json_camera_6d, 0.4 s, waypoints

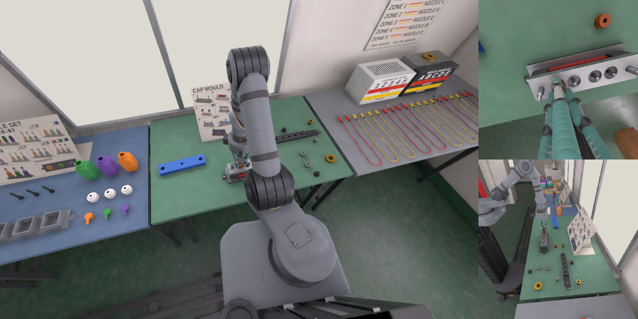R 5 18 929, 0 55 84, 71 -59 38, 24. Base. Head -8 57. Camera 893, 0 -55 -84
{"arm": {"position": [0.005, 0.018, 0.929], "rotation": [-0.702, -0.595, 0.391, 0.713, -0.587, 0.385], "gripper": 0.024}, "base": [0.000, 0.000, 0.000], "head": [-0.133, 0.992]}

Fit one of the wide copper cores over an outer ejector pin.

{"arm": {"position": [0.005, 0.020, 0.934], "rotation": [-0.702, -0.595, 0.391, 0.713, -0.587, 0.384], "gripper": 0.018}, "base": [0.000, 0.001, 0.000], "head": [-0.134, 0.992]}
